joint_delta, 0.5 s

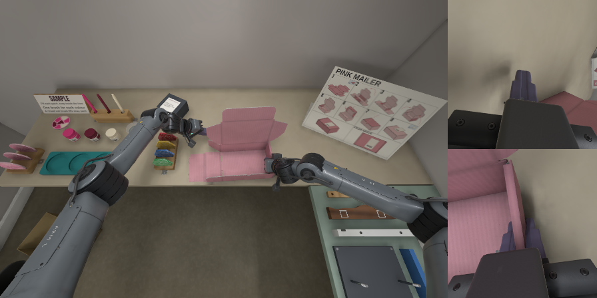R joints 58 48 -88 102 -37 -45 115, 552 -212 27, 57 4 -82, 7 -100 0, 13. L joints 63 15 -69 34 -51 12 107, 697 81 43, 28 -63 -72, 5 -74 67, 0. Torso joints 617. Base. Head 0 62. Camera 225 0 751, 47 0 -88, 0 -100 0

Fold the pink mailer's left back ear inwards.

R499500499499504499498491 L487441499480533466512500 T501
